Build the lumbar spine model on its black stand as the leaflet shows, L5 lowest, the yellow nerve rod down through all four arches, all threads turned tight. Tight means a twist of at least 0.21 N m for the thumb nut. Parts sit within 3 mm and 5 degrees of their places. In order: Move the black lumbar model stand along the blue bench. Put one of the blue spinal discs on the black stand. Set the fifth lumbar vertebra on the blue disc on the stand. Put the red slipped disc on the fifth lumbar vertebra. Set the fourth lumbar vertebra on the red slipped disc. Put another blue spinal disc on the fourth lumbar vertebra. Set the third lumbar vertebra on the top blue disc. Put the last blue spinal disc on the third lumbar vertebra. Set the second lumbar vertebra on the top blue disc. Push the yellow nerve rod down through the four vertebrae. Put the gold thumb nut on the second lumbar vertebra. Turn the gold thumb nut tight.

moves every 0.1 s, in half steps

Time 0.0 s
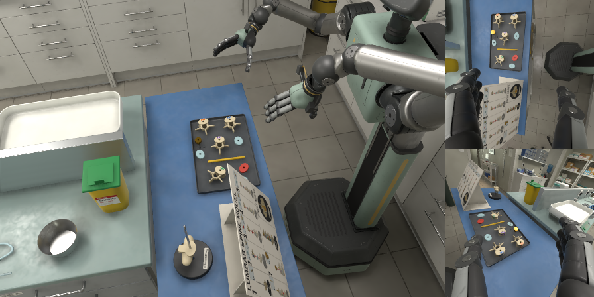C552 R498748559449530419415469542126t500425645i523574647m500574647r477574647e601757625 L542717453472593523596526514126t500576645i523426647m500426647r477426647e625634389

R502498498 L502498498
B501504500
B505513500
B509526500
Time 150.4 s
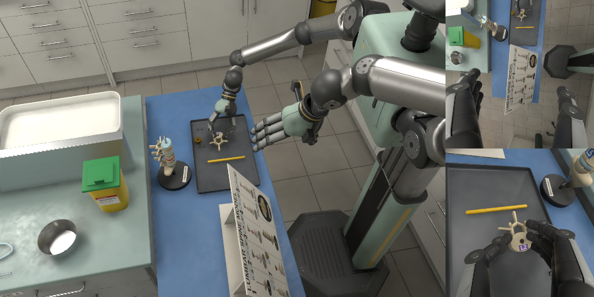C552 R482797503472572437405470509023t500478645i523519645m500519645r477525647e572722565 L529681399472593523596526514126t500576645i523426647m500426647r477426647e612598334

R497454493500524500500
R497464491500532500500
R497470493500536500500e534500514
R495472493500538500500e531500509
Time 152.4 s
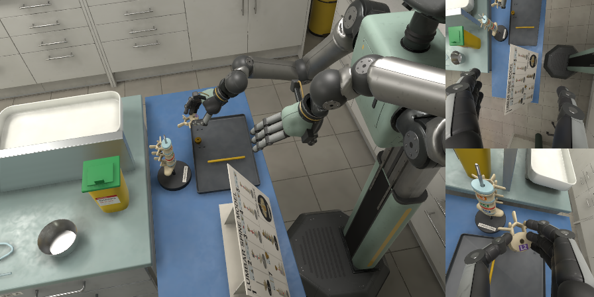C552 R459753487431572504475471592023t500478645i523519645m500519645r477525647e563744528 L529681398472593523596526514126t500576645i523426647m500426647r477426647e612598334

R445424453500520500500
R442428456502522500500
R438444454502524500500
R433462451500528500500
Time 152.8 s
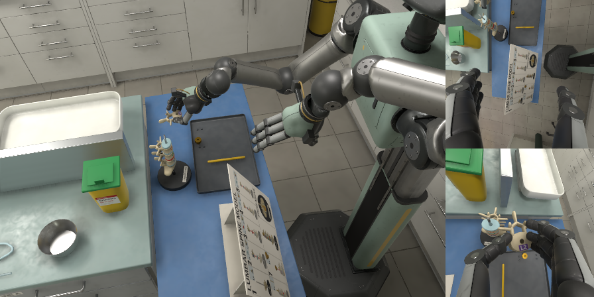C552 R445738477433572515490470595023t500478645i523519645m500519645r477525647e545736513 L529681398472593523596526514126t500576645i523426647m500426647r477426647e612598334

R431480449500530500500
R433494451502530502500
R449500464502526502500e447436475
R469500477500516502500
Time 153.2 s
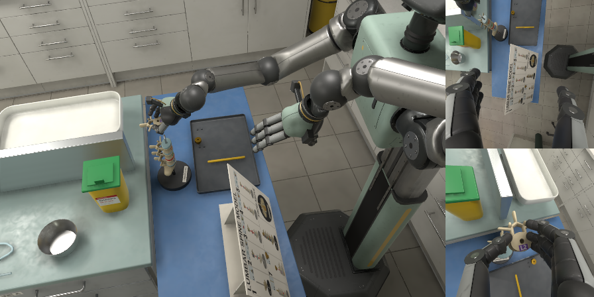C552 R431736467438572530511469595023t500478645i523519645m500519645r477525647e529720507 L529681398472593523596526514126t500576645i523426647m500426647r477426647e612598334

R487500490498506502500
hold
R504500503
hold
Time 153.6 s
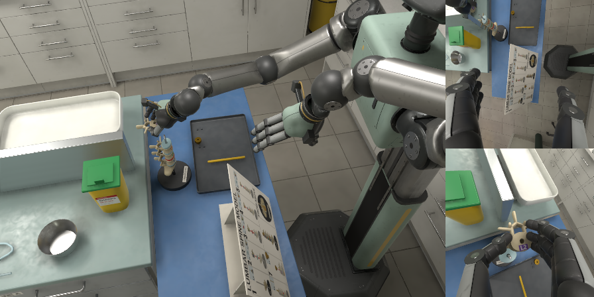C552 R429736466438572532514470595023t500478645i523519645m500519645r477525647e528718506 L529681398472593523596526514126t500576645i523426647m500426647r477426647e612598334

R502500500500500500500
hold
R506498499
R511498496502502502500
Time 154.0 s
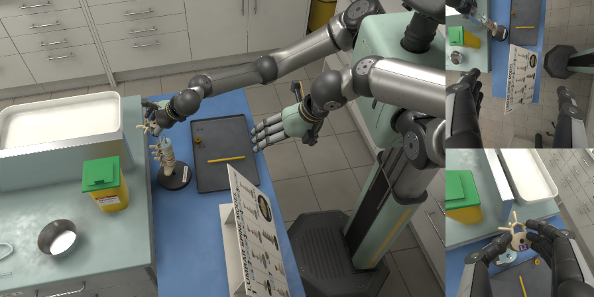C552 R429736465438572532514470594023t500478645i523519645m500519645r477525647e528718506 L529681398472593523596526514126t500576645i523426647m500426647r477426647e612598334

R515500492504504503500
R522500487504506503500
R527502484504506503500
R527504482505506505500
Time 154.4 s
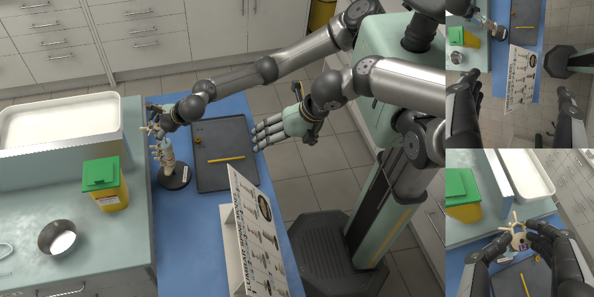C552 R433737462438570536518468593023t500478645i523519645m500519645r477525647e528718505 L529681398472593523596526514126t500576645i523426647m500426647r477426647e612598334

R520508487
R513510494502502500500
R508516499
R504520501
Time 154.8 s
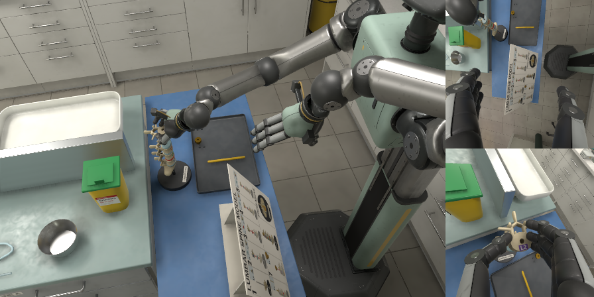C552 R436740460438568539520466592023t500478645i523519645m500519645r477525647e528719505 L529681398472593523596526514126t500576645i523426647m500426647r477426647e612598334

R502528502
R502534502
R502536502
R504530503
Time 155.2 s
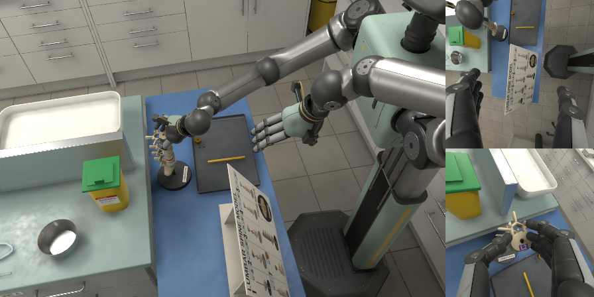C552 R436747460438568539520466592023t500478645i523519645m500519645r477525647e529719506 L529681398472593523596526514126t500576645i523426647m500426647r477426647e612598334

R504520503500500502500
R502510502
R502504502e503504505
Ri500499500m500499500r500490497
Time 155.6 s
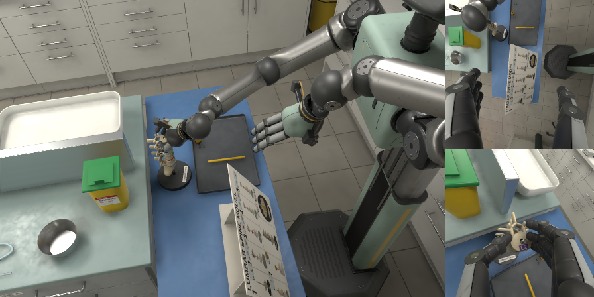C552 R435750460438568539521466592023t500478645i523519645m500519645r477525647e529720507 L529681398472593523596526514126t500576645i523426647m500426647r477426647e612598334

R504500501500500500500t500502500r500495499
R502498500t500500499i500501500m500501500r500500501
Rt500499500r500501500
Ri500502500m500502500r500501500
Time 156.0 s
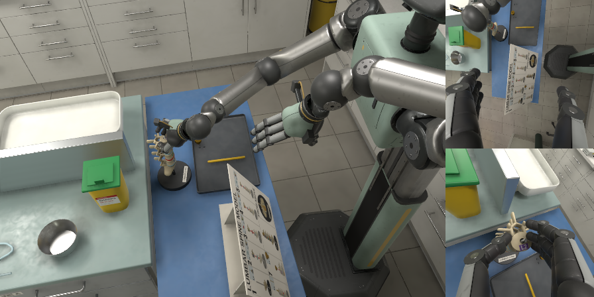C552 R436751460438568539521466592024t500477645i523519645m500519645r477527648e529720507 L529681398472593523596526514126t500576645i523426647m500426647r477426647e612598334

Rt500499500i500502500m500502500r500501499
Rt500498500i500502500m500502500
Rt500495500i500505500m500506500r500504499
Rt500493500i500507501m500508501r500505500
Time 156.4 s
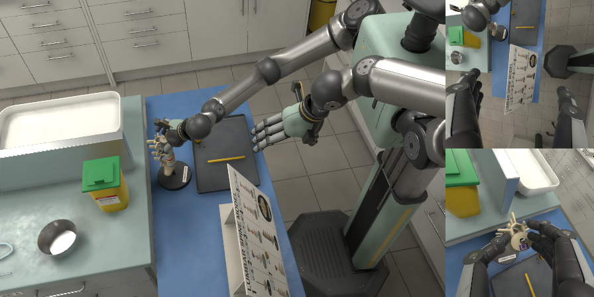C552 R436751460438568539521466592029t500475645i523522646m500522645r477528647e529720507 L529681398472593523596526514126t500576645i523426647m500426647r477426647e612598334

Ri500507501m500507501
Rm500505501r500502500
Ri500503500r500499500
Rt500499500r500498500
Ri500501500
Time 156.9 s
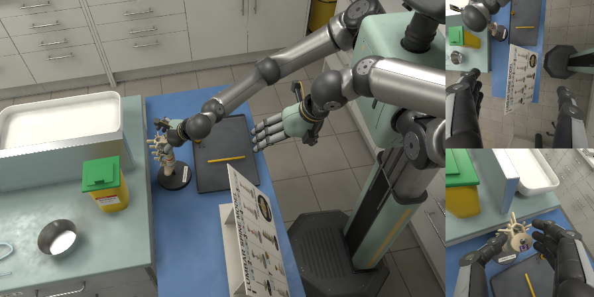C552 R436751460438568539521466592042t500469645i523529646m500529647r477530647e529720507 L529681398472593523596526514126t500576645i523426647m500426647r477426647e612598334

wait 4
R503498505
hold
hold
hold
R506492501
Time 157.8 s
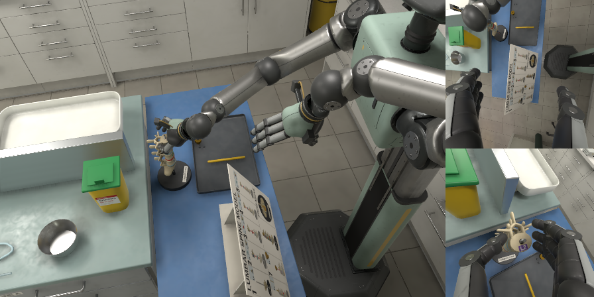C552 R436751460438568539521466592042t500469645i523529646m500529647r477530647e529720507 L529681398472593523596526514126t500576645i523426647m500426647r477426647e612598334

R512484498
R524474492
R535466485
R544462481
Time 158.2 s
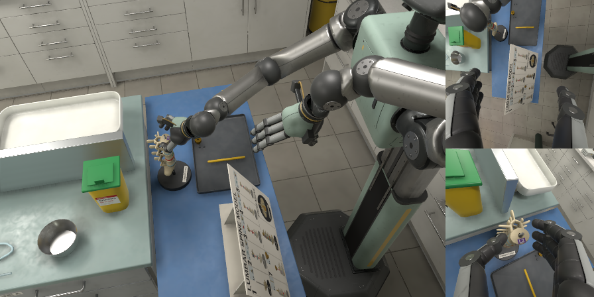C552 R440746458438568539521466592042t500469645i523529646m500529647r477530647e530721507 L529681398472593523596526514126t500576645i523426647m500426647r477426647e612598334

R548462479
R539470484
R524482492
R512490498
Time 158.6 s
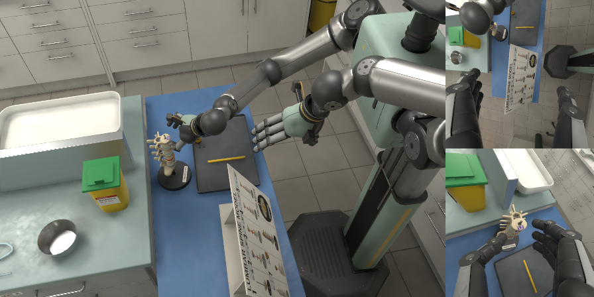C552 R448740455438568539521466592042t500469645i523529646m500529647r477530647e530722507 L529681398472593523596526514126t500576645i523426647m500426647r477426647e612598334

hold
hold
hold
Rt500499500i500501500m500501500
Rt500493503i500512503m500507502r500510502
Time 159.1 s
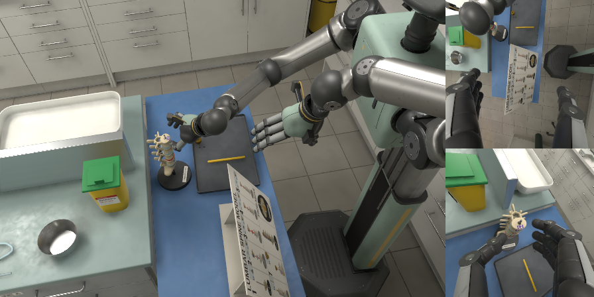C552 R448739455438568539521466592043t500469645i523530646m500530647r477530647e530722507 L529681398472593523596526514126t500576645i523426647m500426647r477426647e612598334

Rt500479505i500534502m500521504r500531502
Rt500464502i500553494m500532502r500550496
Rt500465499i500557483m500535498r500556484
Rt500472495i500535485m500526496r500542481
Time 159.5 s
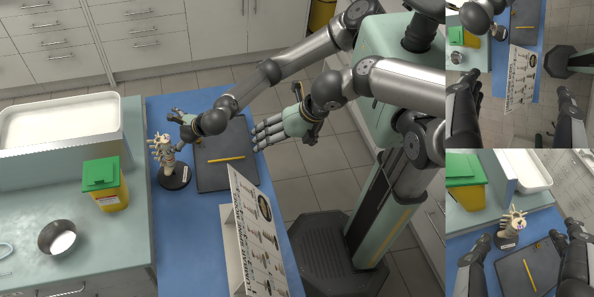C552 R448739455438568539521466592112t500435649i523589640m500565649r477586641e530722507 L529681398472593523596526514126t500576645i523426647m500426647r477426647e612598334

Rt500485496i500514491
Rt500492497i500505496r500511492
Ri500507495
R504500503t500500499i500510492m500499500
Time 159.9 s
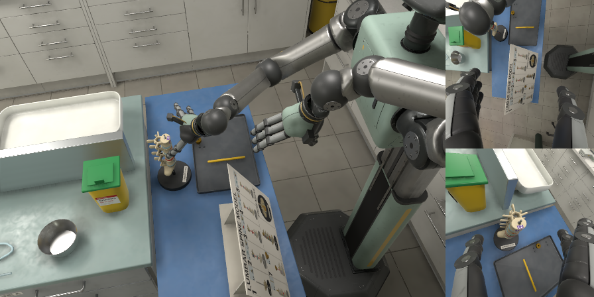C552 R448739455438568539521466592126t500425645i523597634m500574647r477602630e530722507 L529681398472593523596526514126t500576645i523426647m500426647r477426647e612598334

R507508507496498497500t500504500m500495500
R512522512491496494500t500508500m500492500
R521540522483494489500t500510500m500490500
R529556533478492486500t500510499m500490499
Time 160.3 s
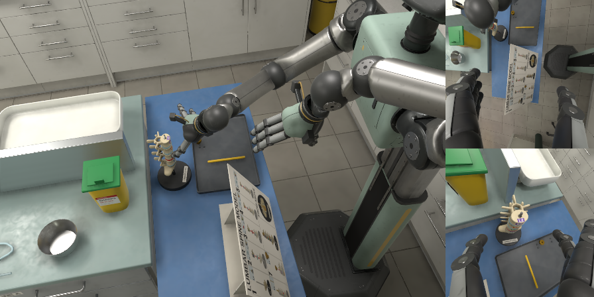C552 R451746457441575530515473595111t500434646i523602629m500563647r477603629e535727509 L529681398472593523596526514126t500576645i523426647m500426647r477426647e612598334

R536568540475490482500t500508499m500490499
R538574540475490480500t500507500m500490500
R538578539479492476500t500506500m500489500
R539578537486494475500t500506500m500489500
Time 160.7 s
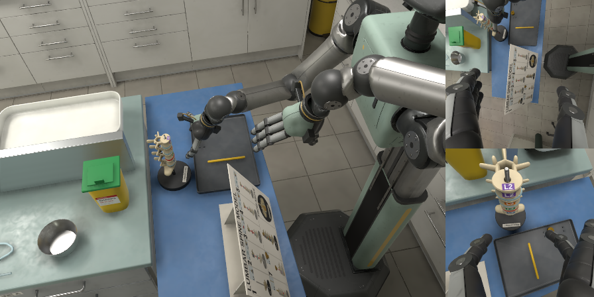C552 R459763466453587513506489599090t500442645i523602629m500550647r477603629e553742509 L529681398472593523596526514126t500576645i523426647m500426647r477426647e612598334

R539580535494494475500t500507500m500488496
R539580535504494472500t500508500m500489491
R537578534510494473500t500509500m500489488
R537580534511492471500t500509498m500490488
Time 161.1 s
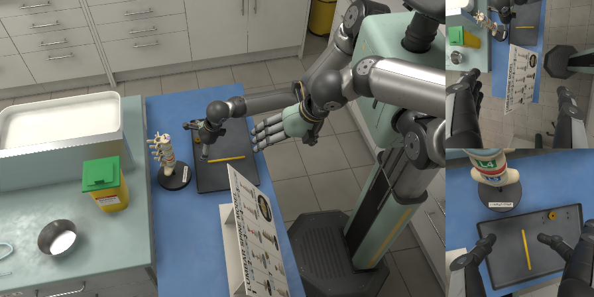C552 R467781473471595514498485599066t500451645i523602629m500535636r477603629e562748506 L529681398472593523596526514126t500576645i523426647m500426647r477426647e612598334

R535578534508492473500t500509494m500490492
R537578532504492472500t500509491m500490496
R530568527502494474500t500509489m500491499
R523558522500494476500t500509488m500490500
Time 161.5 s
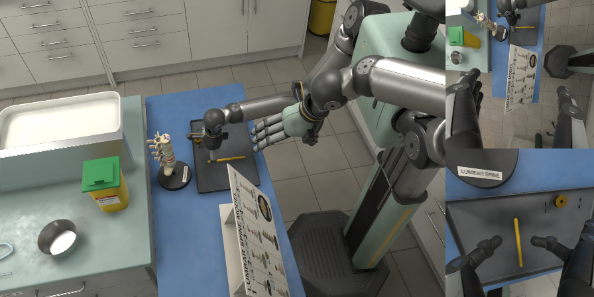C552 R474798479490598515490484598042t500463635i523602629m500523631r477603629e565749503 L529681398472593523596526514126t500576645i523426647m500426647r477426647e612598334

R512540512501496482500t500509492m500495500
R505522505502498488500t500508496m500495500
R502508502501500494500t500507499m500496500
Rt500506500
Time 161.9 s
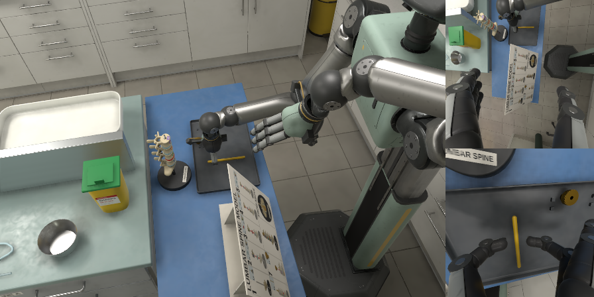C552 R475803480498599516487484598027t500472629i523602629m500517631r477603629e563748501 L529681398472593523596526514126t500576645i523426647m500426647r477426647e612598334

R502498500t500507500
R502498500500500500500
Rt500505500
Rt500504500
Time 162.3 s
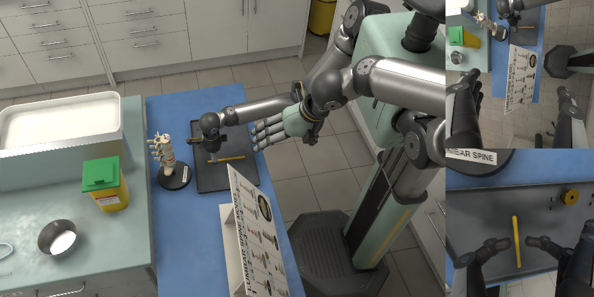C552 R476803480498599516487484598020t500478629i523602629m500516631r477603629e562748501 L529681398472593523596526514126t500576645i523426647m500426647r477426647e612598334

Rt500504500 Le501494508
R502504500t500500499m500498499
R502510502t500502499i500498502m500495498r500497502
R502520502t500502500i500500499m500501500r500500499
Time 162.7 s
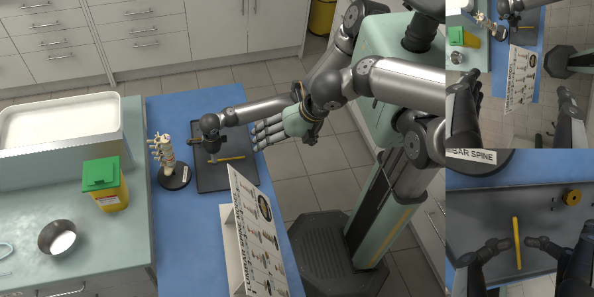C552 R475804480498599516487484598015t500480629i523602630m500513630r477601631e562748501 L529681398472593523596526514126t500576645i523426647m500426647r477426647e612597335

R500528502m500502501r500501499
R500532500
R500532502i500502498
R502526502i500502498
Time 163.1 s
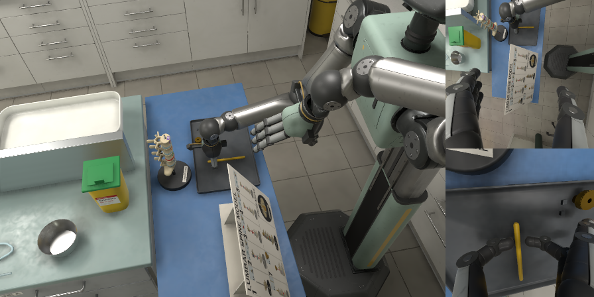C552 R475812480498599516487484598016t500482629i523599633m500516631r477603629e562748501 L529681398472593523596526514126t500576645i523426647m500426647r477426647e612597335

R502518500
R502510500
R502504500i500502498
hold
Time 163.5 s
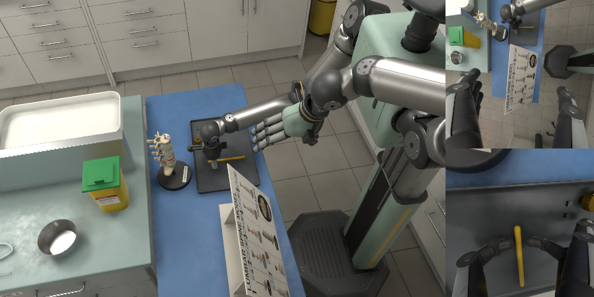C552 R475814480498599516487484598016t500482629i523597634m500516631r477603629e561748501 L529681398472593523596526514126t500576645i523426647m500426647r477426647e612597335

hold
Rt500502500i500506495m500498500
Rt500505500m500495500
Rm500495500
Rt500504500m500495500
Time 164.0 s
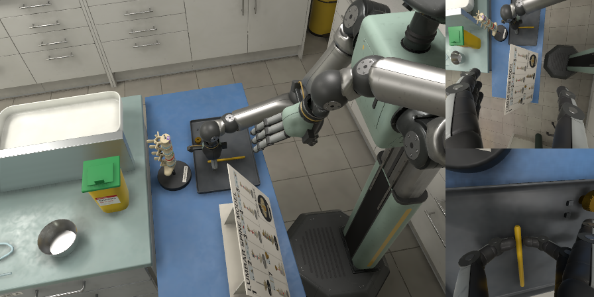C552 R475814480498599516487484598009t500485629i523601630m500512631r477603629e561748501 L529681398472593523596526514126t500576645i523426647m500426647r477426647e612597335

Rt500504500m500495500
Rm500495500
Rt500504500m500495500
Rt500500499m500497498r500499501
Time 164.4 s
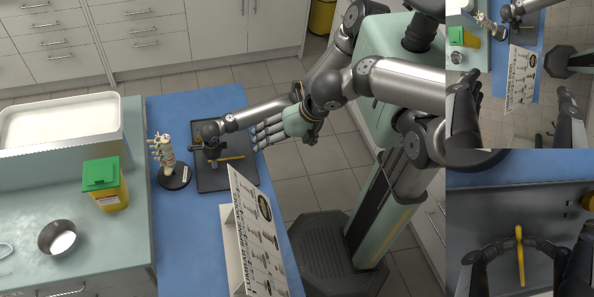C552 R475814480498599516487484598004t500488630i523602630m500509632r477603629e561748501 L529681398472593523596526514126t500576645i523426647m500426647r477426647e612597335

Rt500502497i500497503m500494495r500494505
Ri500494505
Rt500504497i500492506m500493496r500494505
Ri500494505m500494497r500494505
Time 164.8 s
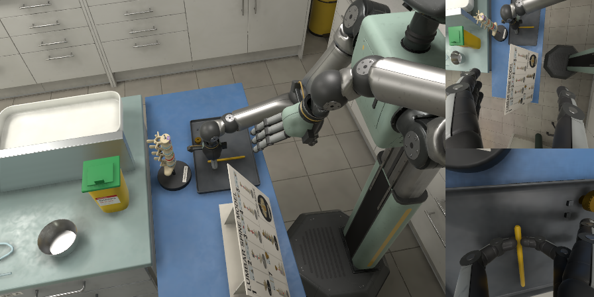C552 R475814480498599516487484598004t500487629i523597634m500508631r477597634e561748501 L529681398472593523596526514126t500576645i523426647m500426647r477426647e612597335

Rt500504498i500494505r500494505
Ri500493505r500493505
Ri500497502r500497502
hold
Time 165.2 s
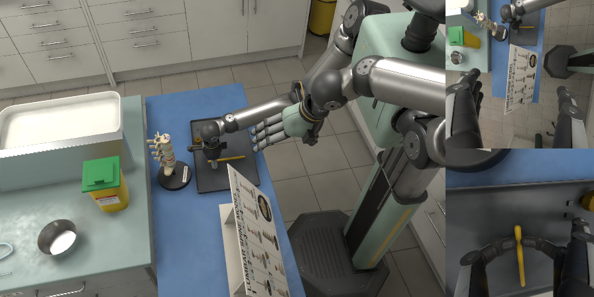C552 R475814480498599516487484598004t500487629i523590639m500509631r477590639e561748501 L529681398472593523596526514126t500576645i523426647m500426647r477426647e612597335

R502496502i500499501r500498501
R506494503
R512492502
R516494503i500501499r500497502
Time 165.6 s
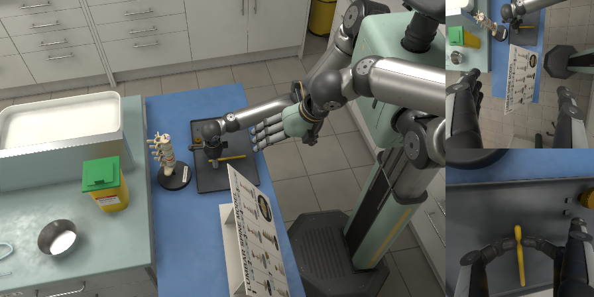C552 R476813480498599516487484598004t500487629i523589640m500509631r477588640e563748501 L529681398472593523596526514126t500576645i523426647m500426647r477426647e612597335

R520496503
R522500503
R515502504
R510504504
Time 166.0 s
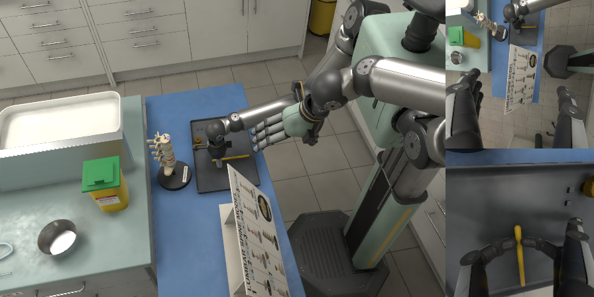C552 R480813481498599516487484598004t500487629i523587641m500509631r477586642e566750502 L529681398472593523596526514126t500576645i523426647m500426647r477426647e612597335

hold
Rt500503499i500503498m500495498
Rt500501499i500501499m500498499
Rt500499500i500501500m500501500
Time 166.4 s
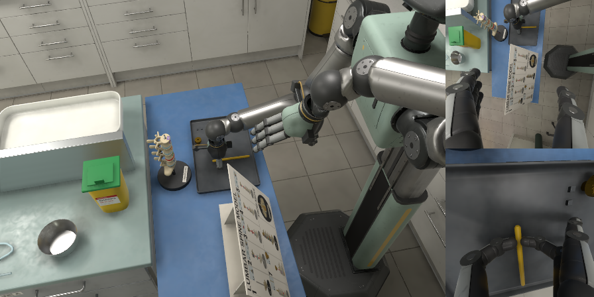C552 R480814481498599516487484598004t500487629i523586642m500509631r477586642e566750502 L529681398472593523596526514126t500576645i523426647m500426647r477426647e612597335

hold
Rt500499500m500502500
Rt500496500i500507495m500505500r500507495
Rt500495500i500511492m500507500r500510493
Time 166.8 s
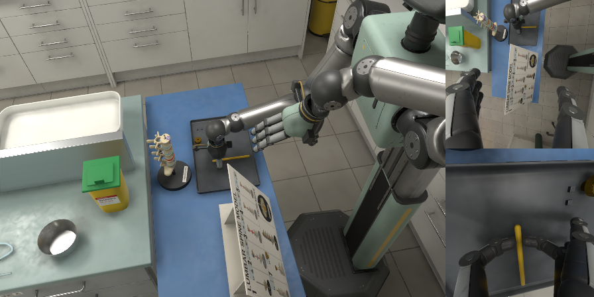C552 R480813481498599516487484598009t500485629i523590639m500512631r477589640e566750502 L529681398472593523596526514126t500576645i523426647m500426647r477426647e612597335

Rt500497500i500510492r500511492
Ri500509493r500510492
Ri500506495r500508494
Ri500504496
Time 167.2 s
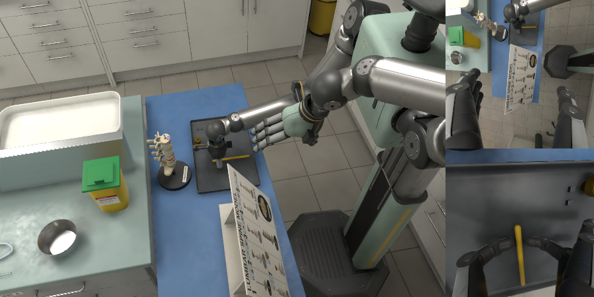C552 R480813481498599516487484598016t500483629i523601631m500516631r477601631e566750502 L529681398472593523596526514126t500576645i523426647m500426647r477426647e612597335

hold
Ri500503497r500501499
Ri500502498
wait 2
R502490500
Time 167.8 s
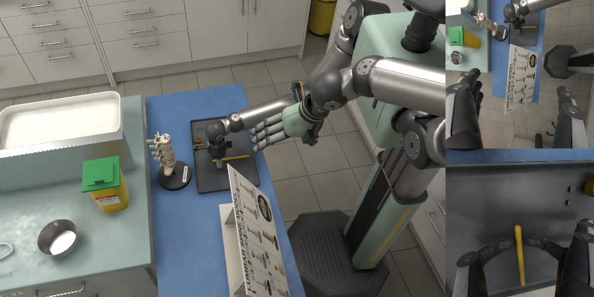C552 R480813481498599516487484598016t500482629i523598633m500516631r477603629e566750502 L529681398472593523596526514126t500576645i523426647m500426647r477426647e612597335

R498480500i500505496
R488472500
R480466499i500504496
R480470497i500503497
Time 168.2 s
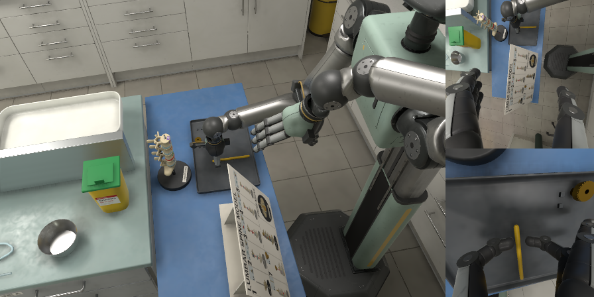C552 R477808481498599516487484598016t500482629i523600631m500516631r477603629e564749502 L529681398472593523596526514126t500576645i523426647m500426647r477426647e612597335

R484478497i500503497
R492488501
hold
R502498500
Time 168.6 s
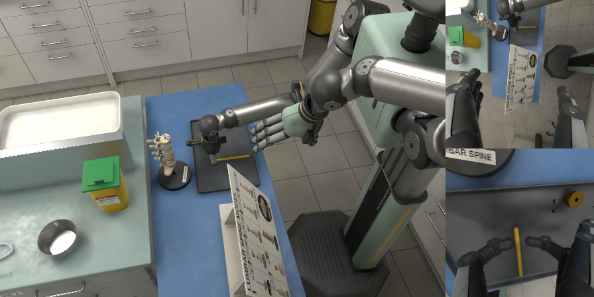C552 R475805480498599516487484598016t500482629i523600631m500516631r477603629e562748501 L529681398472593523596526514126t500576645i523426647m500426647r477426647e612597335

Ri500504496
hold
hold
R502506502498500500500
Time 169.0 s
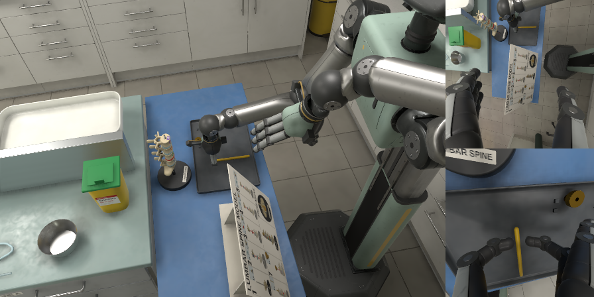C552 R475805480498599516487484598016t500482629i523600631m500516631r477603629e562748501 L529681398472593523596526514126t500576645i523426647m500426647r477426647e612597335

R504514503496500499500
R506524503494500499500
R504528503494498499500
R504528503
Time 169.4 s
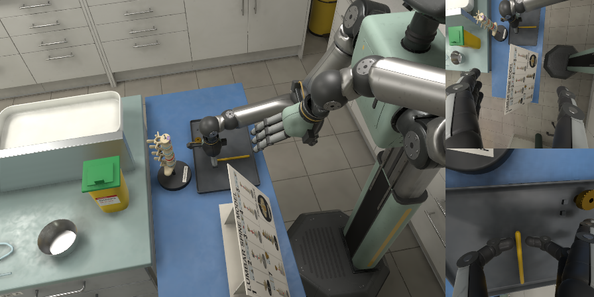C552 R475811481499599512486488598016t500482629i523600631m500516631r477603629e563748500 L529681398472593523596526514126t500576645i523426647m500426647r477426647e612597335

R502524502
R502516502
R502506502
hold
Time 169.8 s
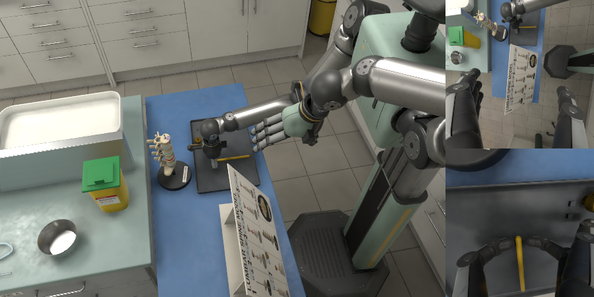C552 R475814481499599512486488598016t500482629i523600631m500516631r477603629e562748500 L529681398472593523596526514126t500576645i523426647m500426647r477426647e612597335

hold
Rt500502500i500502498m500498500
Rt500505500m500494500
hold
Rt500504500i500503497m500494500
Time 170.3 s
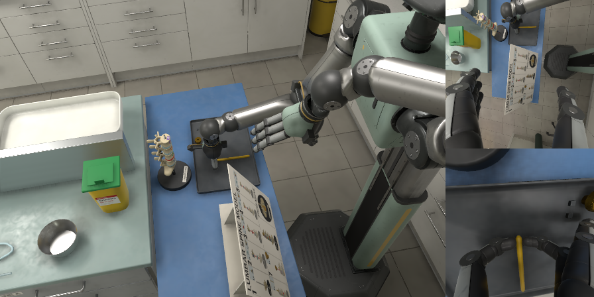C552 R475814481499599512486488598007t500486629i523599632m500511631r477603629e563748500 L529681398472593523596526514126t500576645i523426647m500426647r477426647e612597335

Rt500504500m500494500
Rm500494500
Rt500500499i500503497m500497498r500499501
Rt500501497i500500499m500495495r500495504
Ri500497502r500494505
